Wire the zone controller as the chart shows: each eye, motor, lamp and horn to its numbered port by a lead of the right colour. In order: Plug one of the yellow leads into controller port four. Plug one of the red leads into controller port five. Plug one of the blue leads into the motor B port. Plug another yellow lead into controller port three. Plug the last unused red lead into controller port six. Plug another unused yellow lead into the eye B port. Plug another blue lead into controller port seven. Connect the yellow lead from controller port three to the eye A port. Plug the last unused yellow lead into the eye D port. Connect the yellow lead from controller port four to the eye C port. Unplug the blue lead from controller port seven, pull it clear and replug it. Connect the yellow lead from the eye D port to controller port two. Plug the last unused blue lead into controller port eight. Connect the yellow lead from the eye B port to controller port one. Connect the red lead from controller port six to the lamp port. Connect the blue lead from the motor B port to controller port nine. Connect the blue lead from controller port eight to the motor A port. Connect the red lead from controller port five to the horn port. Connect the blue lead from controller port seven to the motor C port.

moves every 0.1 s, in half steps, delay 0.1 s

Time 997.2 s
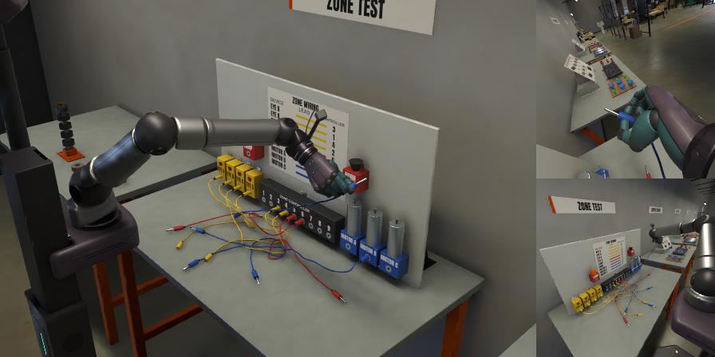C526 R555675571577564500500501400003t517533607i518557609m507545563r490543556l478542551e436628560

R538572416501506511500t501520488i505478482
R541556418499506510500t502521487i506477481
R538542424500504508500
R532530434500504506500
R525520448
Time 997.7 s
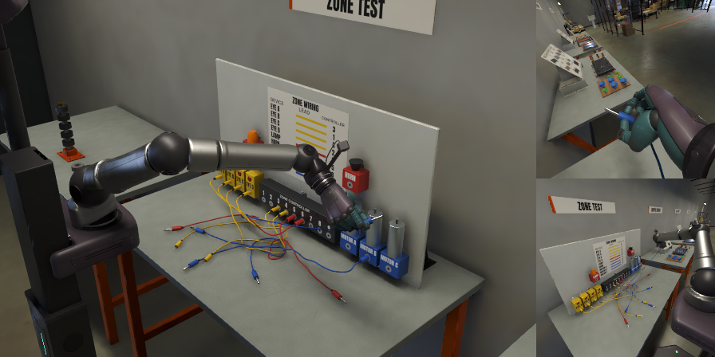C526 R563689554572570497495501400003t517533607i518557609m507545563r490543556l478542551e442639559

R515512465499502501500
R506504484
hold
Rt501518490i505480484r499500499
Rt500513493i504483488m500500499r499501498l500501499
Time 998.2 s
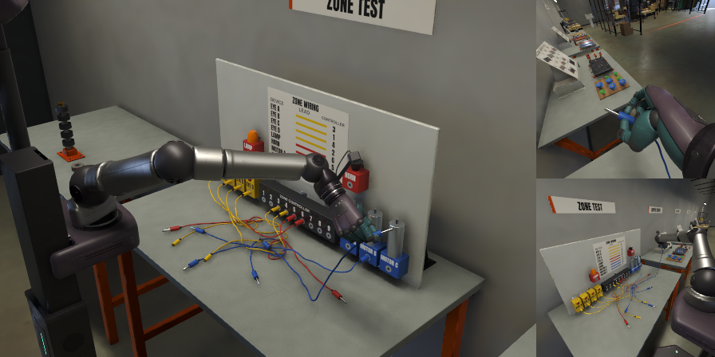C526 R566691549571571496494500400003t517533607i518557609m507545563r490543556l478542551e444642559

Rt499509495i503487491
Rr500500499
Rr500499501
R496496502
hold
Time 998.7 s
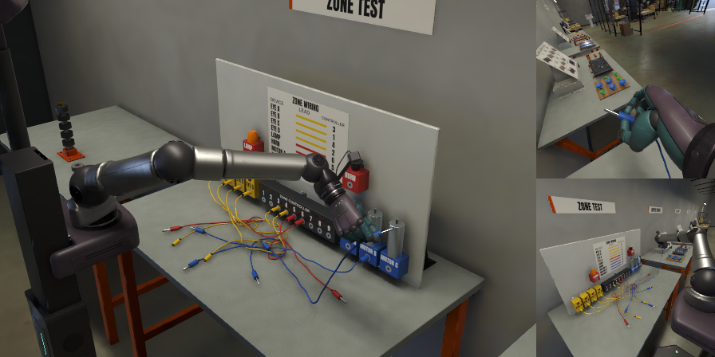C526 R566691549571570496494500400003t517533607i518557609m507545562r490543555l477543550e444642559

Rm500500501l501499501
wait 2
R488476508500500497500
R478454515501498493500
R466428526501496490500
R461412532501496487500e457446488
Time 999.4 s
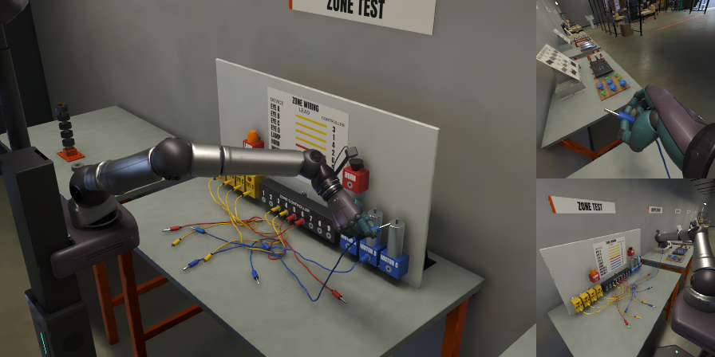C526 R564685551573568497495501400003t517533607i518557609m507545563r490543556l478542551e441637558

R455398538499496486500
R451390540499496483500
R449384543499496483500
R446380543499494483500
R447378541499494483500
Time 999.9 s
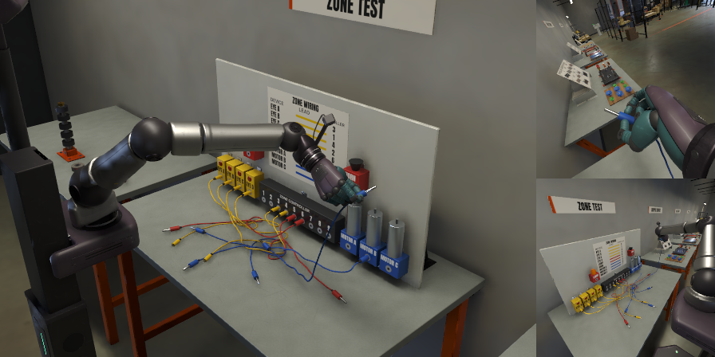C526 R555662559580559499498500400003t517533607i518557609m507545563r490543556l478542551e429624558

R447378541499494483500e438440509
R451378540500496482500e443448510
R454376537500496482500
R459372531501496484500
R462370528501496484500
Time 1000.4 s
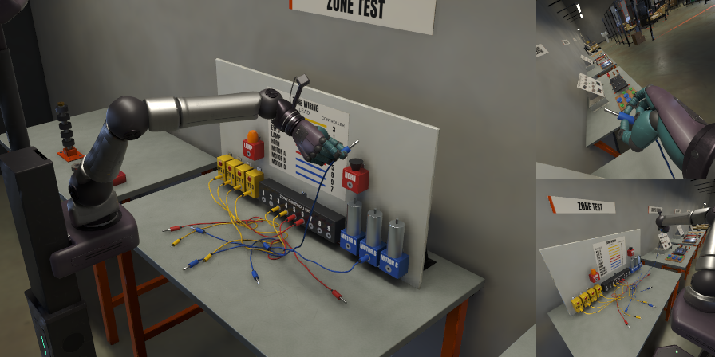C526 R545637567587549501501500400003t517533607i518557609m507545563r490543556l478542551e417612560

R464366522501496484500
R470366519501496484500
R474366511501496484500e470476516
R482368500501498484500e479484511
R498386469499498486500e499498501
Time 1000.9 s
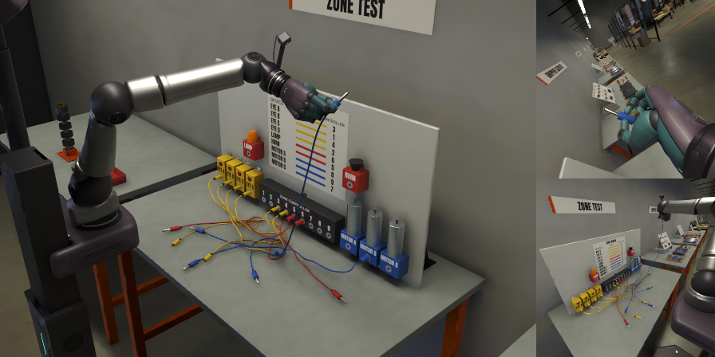C526 R540609570592539504504501400003t517533607i518557609m507545563r490543556l478542551e409606564

R519406437499500489500
R540436407
R553460392501502496500t500510495i503486490
R557476385500504497500t501513493i504484488
R557484388t501515492i504482487
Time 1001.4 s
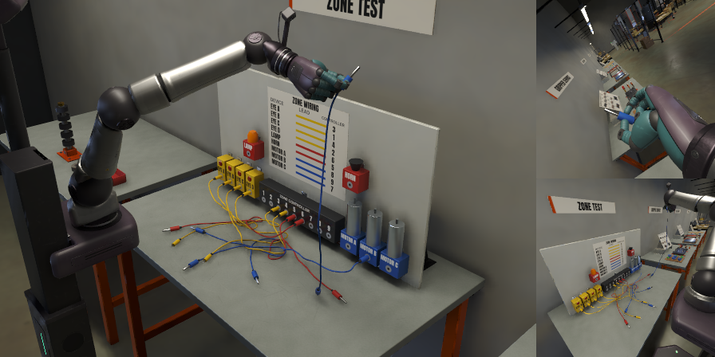C526 R548595553594535504504501400003t517533607i519557609m507545563r490543556l478542551e417611562

R551486398t501517490i504480485
R543488410t502519488i505479483
R534488426500504497500t502522487i505477481
R526490443i505477481
R515494465
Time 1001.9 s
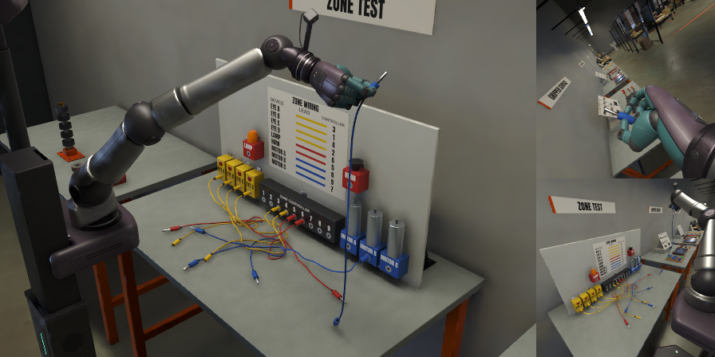C526 R558593535594534502502501400003t517533607i519557609m507545563r490543556l478542551e430620564

R506496481t502520488i505478483
Rt501515491i504482486m500500499r500501499
Rt501511494i503486490l500501499
Rt500509495i503487491
hold
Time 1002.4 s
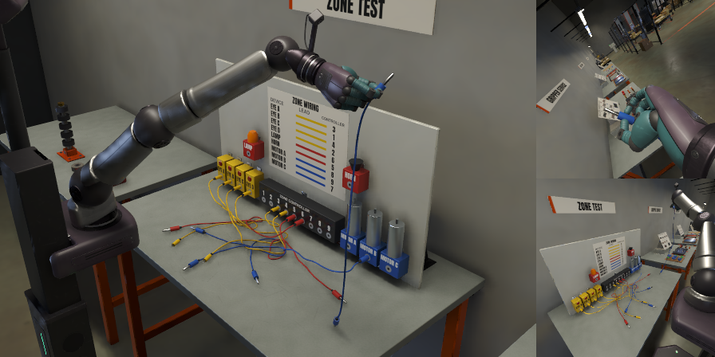C526 R559593532594534502501500400003t517533607i518557609m507545562r490544555l478543550e433622565

Rl501499501
hold
hold
hold
R493522496500498503500
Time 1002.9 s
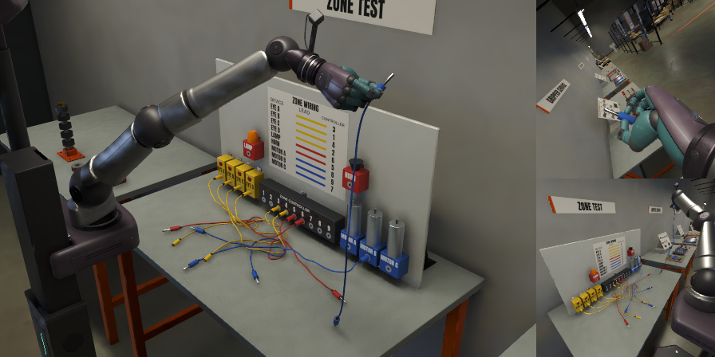C526 R559593532594534501501500400003t517533607i518557609m507545562r490544555l478542550e433622565

R487548491500498506500
R482576484499496507500
R479592479499494510500
R476610476499494510500
R475620477499492513500t501512494i503485489m500500501r500499500
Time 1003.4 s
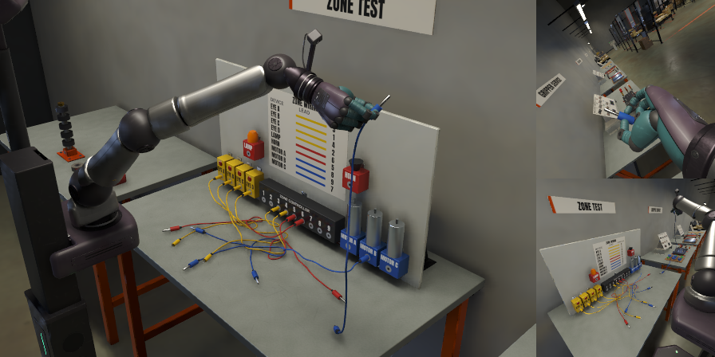C526 R557608529592539504504500400003t517533607i518557609m507545562r490544555l478542550e424621555

R472628480499492513500t501513493i504484488
R468632488501490514500t502515492i504482487e452512446
R463632502499490516500t502517490i504480485e450512450
R458628517498488514500t501513493i504484488m500500499r500501500e451506459
R454624531498486514500t500510495i503487491
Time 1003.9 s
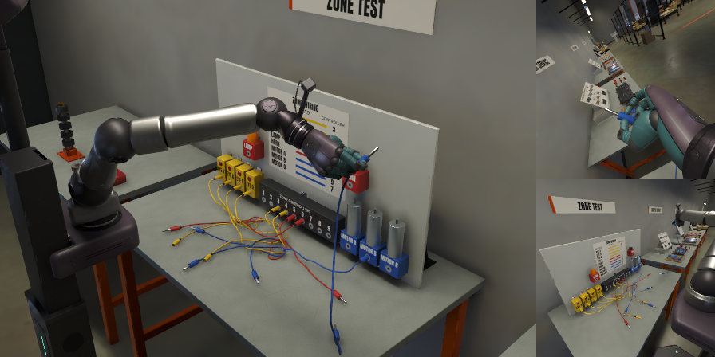C526 R551636527588547509510500401003t517533607i518557609m507545562r490543556l478542551e413622544

R451622540498484514500t501512494i504485490
R449620545498484514500t501514492i504483488m500500501
R449620545498486514500t501513493i504484488
R449620548498486514500t501509495i503487491e472506480
R450620550498484514500
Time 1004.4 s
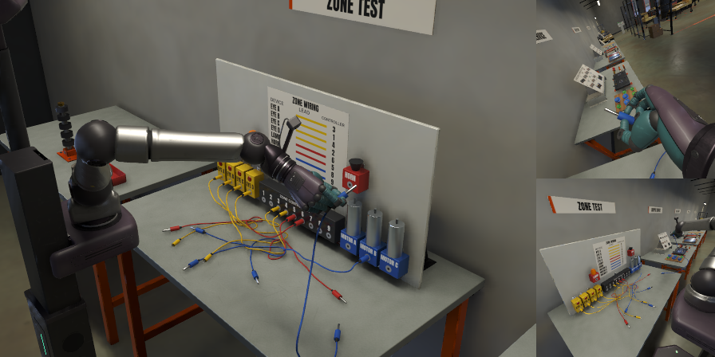C526 R540661536581556517521499402003t517533607i518557609m507545563r490544556l478542551e405622540

R454616558498484514500
R459610568498484514500
R467604583499484516500e512516492
R476596593499484516500e524520494
R482590602501482517500e535522499
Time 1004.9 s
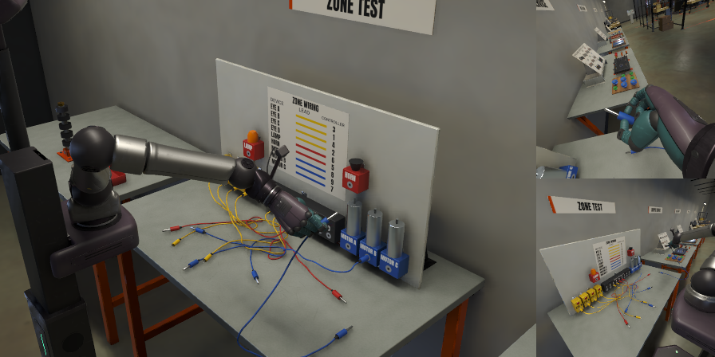C526 R532685551573564525532501405003t517533607i518557609m507545563r490544556l478542551e405625537

R486584608501482517500e543520506
R488580613501482517500e550522510
R488580613499484516500e556524512
R488578613499484516500e560526516
R488580613499482516500e564528522
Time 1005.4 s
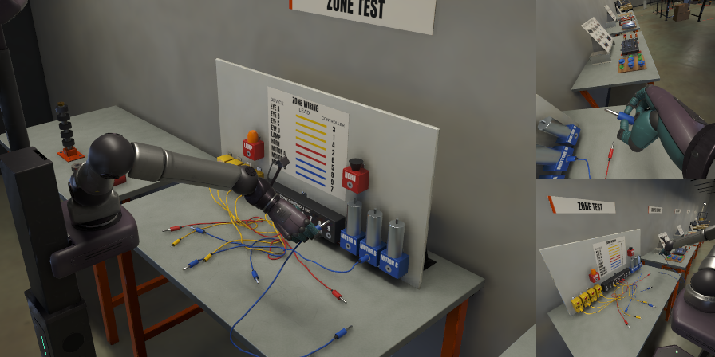C526 R530703574561571534543506410003t517533607i518557609m507545563r490544556l478542551e416630539

R490578614499482516500e567532524
R487578614498482517500e568534529
R487574617498482517500e570534536
R485572616498484520500e570534541
R484566620498484520500e571532550
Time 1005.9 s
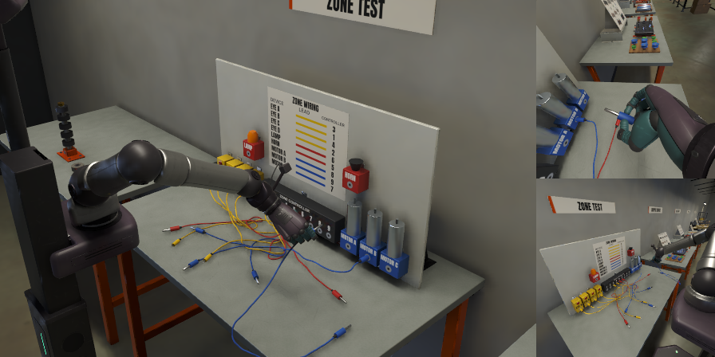C526 R527719598547578540553511416003t517533607i518557609m507545563r490544556l478542551e430636545

R481562620498486523500e570530557
R480560622497486524500e570534563
R479558623497486524500e569536567
R479558626497486524500e568540571
R480558624497486524500e564544576
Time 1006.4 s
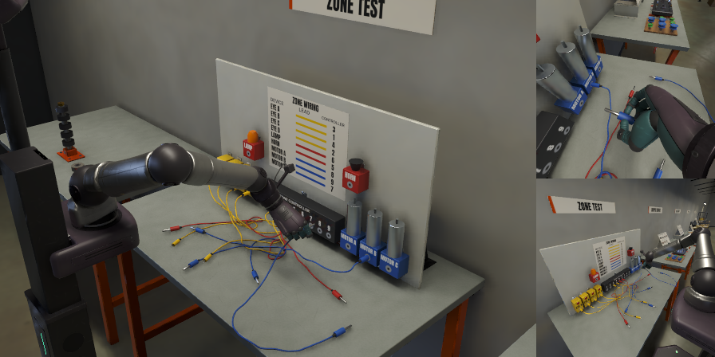C526 R523733623529586542559519421003t517533607i518557609m507545563r490544556l478542551e444644558

R482560623497486524500e561548581
R481560620498486523500e557552583
R487562611498488520500e553558582
R493562601499492516500
R499560585501494511500
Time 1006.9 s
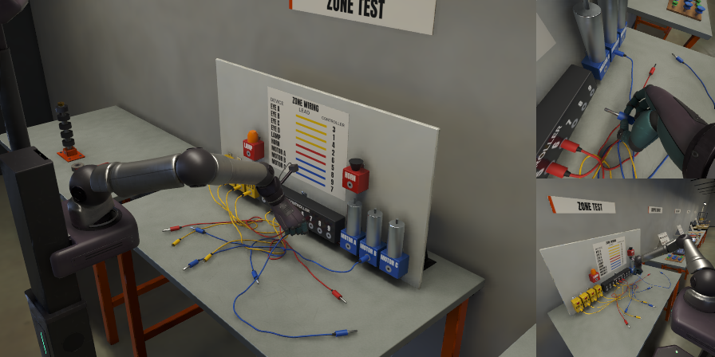C526 R520746648512590543562527426003t517533607i518557609m507545563r490544556l478542551e456655575

R504554571502496507500
R506546553503498505500
R507538541
R503524524
R501510511
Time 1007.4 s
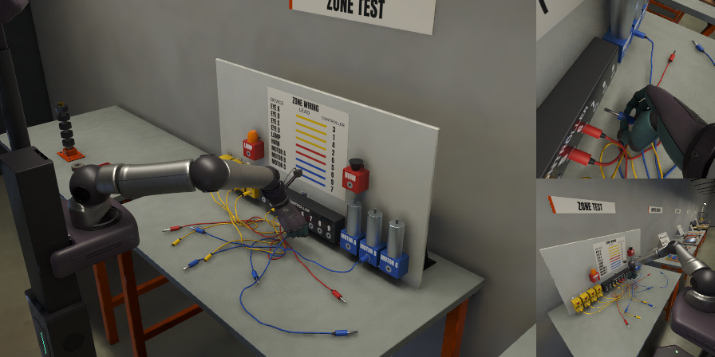C526 R521756659507589544562531428003t517533607i518557609m507545563r490544556l478542551e460663584

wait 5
R500498500
hold
hold
hold
hold
R501498501
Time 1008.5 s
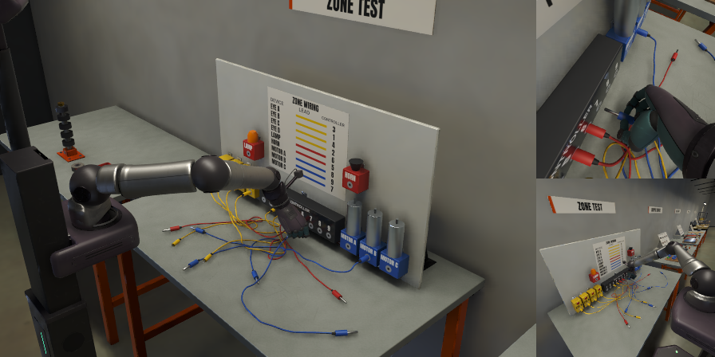C526 R521756660507589544562531428003t517533607i518557609m507545563r490544556l478542551e460663585

R506498502
R509498505
R510498506
R509498508
R507498507
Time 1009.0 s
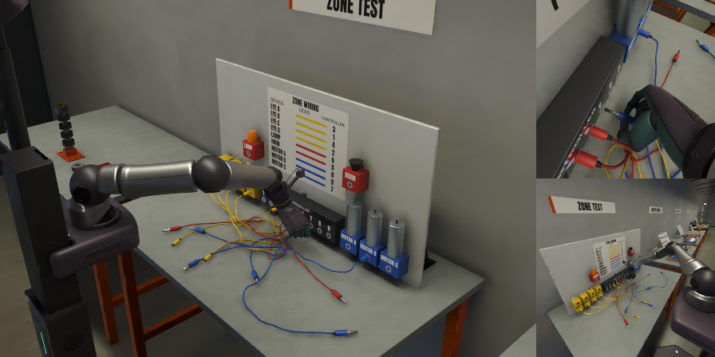C526 R523756661507589544562531428003t517533607i518557609m507545563r490544556l478542551e461664587

R507498507
R506498508
R506500508
R507500507
R506502505
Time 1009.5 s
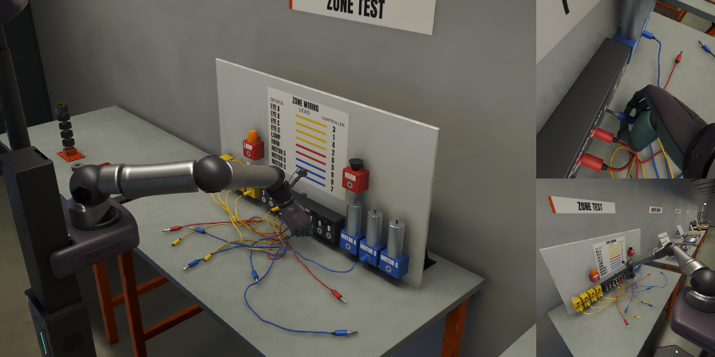C526 R525756662507589544562531428004t518533607i518557609m507545563r490544556l478542551e461665589

hold
hold
hold
hold
R500498500
hold
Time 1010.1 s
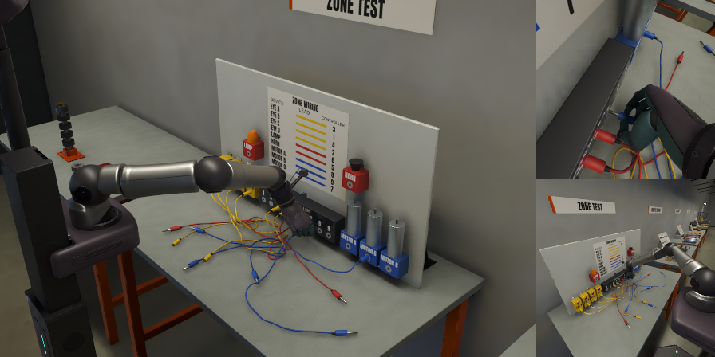C526 R526757663507589544562531428004t517533607i518557609m507545563r490544556l478542551e461666589

hold
R503498503
R505500507
R508500509t500511494i503486490
R508498512t501513493i504484489
R511498515t502515492i504482487
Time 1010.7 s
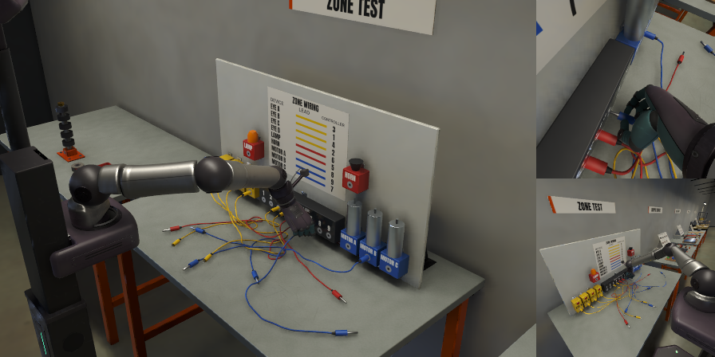C526 R527757663507589544562531428003t516533607i518557609m507545563r490544556l478542551e462666590

R512498516t503517490i505480485
R512498513t503519488i505479483
R514496515t503521487i505477482
R517496517501500499500
R518496519
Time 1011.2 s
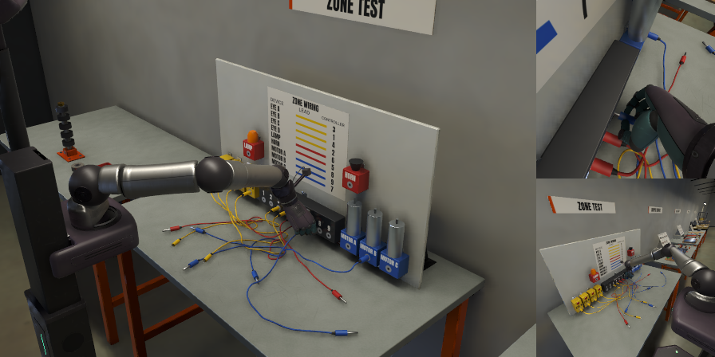C526 R528757665507590544561531427003t515533606i518557609m507545563r490544556l478542551e462668593

R520496520t506522486i505478483
R520496520
R514496515
hold
hold
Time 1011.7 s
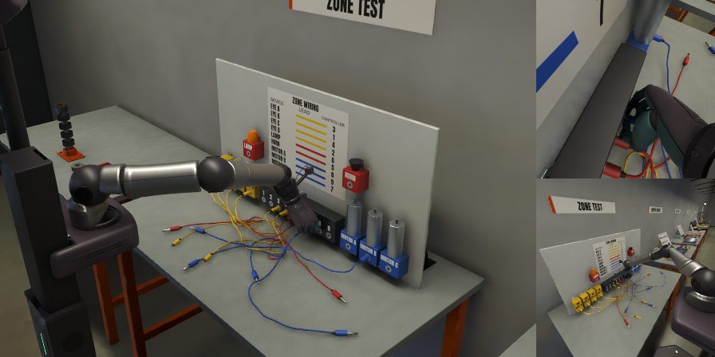C526 R530757667508589544561531427003t514534606i518558609m507545563r490544556l478542551e462669595

hold
R500498503
R494498498t505517491i504482488
R493496496t501506498i501493497
Rt499499500i500501500
Rt499497500i500503500
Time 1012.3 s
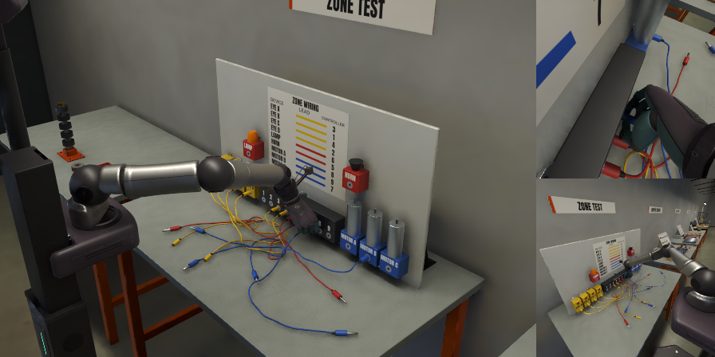C526 R530756667508589545562531427003t514534607i518558609m507545563r490544556l478542551e462668594

Rt499495499i499504499
Rt499496500
Rt500499500i500502500
Rt502501500i500503500m500499504r500499502l500499501
Rt503501500i500502499m500499506r500498506l501498505
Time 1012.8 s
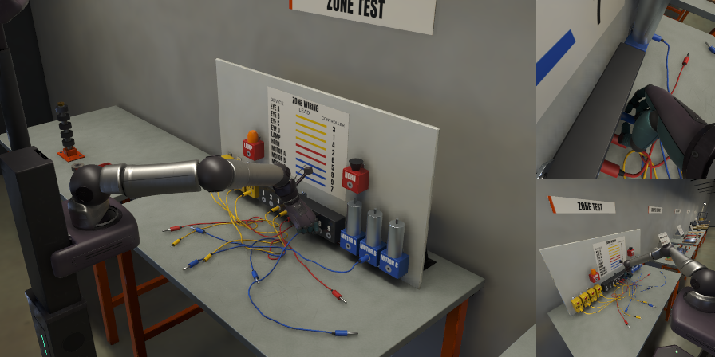C526 R530756667508589545562531428010t513529606i518563609m507545563r490544556l478542551e462668594

Rt503501500i500501499m500500506r500499504l500499504
Rm500500506r500498505l501498504
Rt502500500i500499500m500499505r500499504l500499504
R493494496t501500500r500498503l501500504
R471478488500506500500m500500502r500500502
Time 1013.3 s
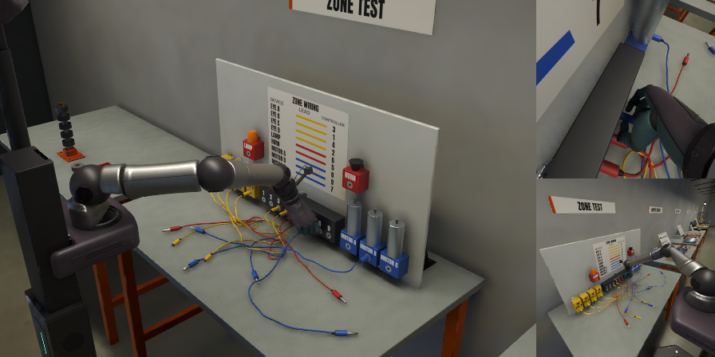C526 R530756667508589545562531428009t517530606i518564608m507544573r490541564l478539558e462667594

R444460479499516499500r500500502e491462471
R405452474499536499500l500500501e487442475
R372458475496552499500t499494500i499506499e487442488
R356470479496566499500t498482505i498517504
R352480480494574500500t498482512i497524516
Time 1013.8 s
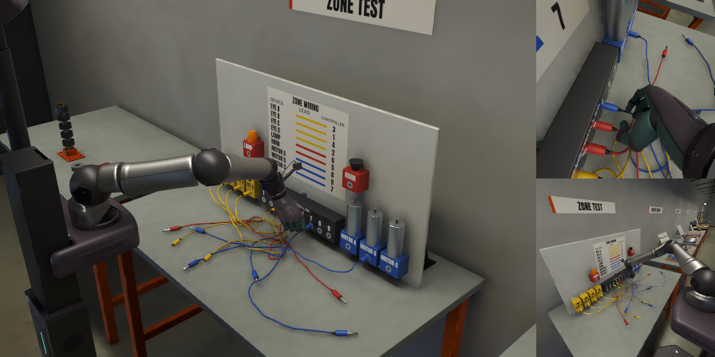C526 R511749662520590540541529414020t516523608i517571609m507544574r490540566l479539560e460657590

R353486482494578500500t499482516i499518516
R355492483494578500500t501488512i500508509
R356498484493578502500t501495505i501502502
R358502486493578502500t500499501i500501501e505512542
R356508484493580502500t500499500
